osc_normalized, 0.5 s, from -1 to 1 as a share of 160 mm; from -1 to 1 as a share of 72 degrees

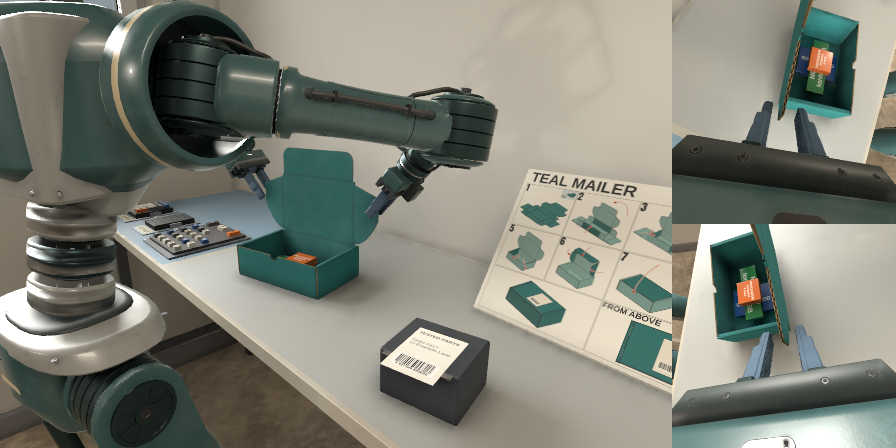R 530 -170 169, 0 64 -77, 100 -1 -1, 30. L 529 169 168, 1 -64 -77, -100 -1 0, 30. Base. Camera -274 -650 422, 77 57 -29, 59 -81 -2

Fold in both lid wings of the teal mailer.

[0.002, 0.002, 0.000, 0.000, 0.000, 0.000, 1.00, 0.007, 0.001, 0.000, 0.000, 0.000, 0.000, 1.00, 0.000, 0.000, 0.000]
